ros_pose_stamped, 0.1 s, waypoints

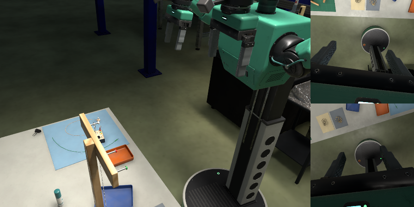R 479 26 1454, 17 2 -98, 4 -100 -1, 76. L 493 360 1525, 0 0 -100, 0 -100 0, 110. Camera 872 837 1781, -31 -77 -55, -93 36 2
right_pose: {position: {x: 0.4792, y: 0.0258, z: 1.4536}, orientation: {x: -0.996, y: -0.019, z: -0.087, w: 0.007}}
right_gripper: {position: 0.0760}
left_pose: {position: {x: 0.4934, y: 0.3600, z: 1.5246}, orientation: {x: 1.000, y: 0.001, z: -0.001, w: 0.001}}
left_gripper: {position: 0.1100}

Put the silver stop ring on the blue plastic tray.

right_pose: {position: {x: 0.5027, y: 0.0368, z: 1.4435}, orientation: {x: -0.994, y: -0.025, z: -0.108, w: 0.009}}
left_pose: {position: {x: 0.4933, y: 0.3595, z: 1.5250}, orientation: {x: 1.000, y: 0.001, z: 0.000, w: 0.001}}
